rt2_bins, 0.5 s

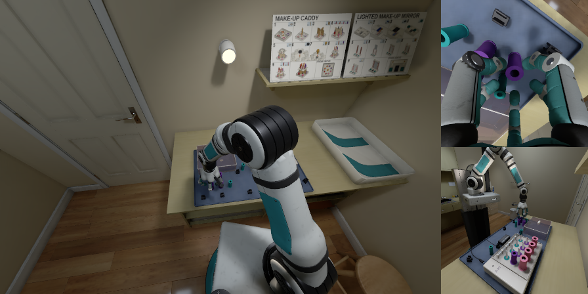R 405 318 91, 0 0 -100, 14 99 0, 50, tips 0 -32 147, 31 -10 147, 20 27 147, -19 27 146, -32 -10 146. Base. Camera 18 201 868, 64 10 -76, 16 -99 0

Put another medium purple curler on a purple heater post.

0 128 128 112 128 128 128 202 128 134 128 122 130 128 125 124 128 131 124 128 132 129 128 128 128 128
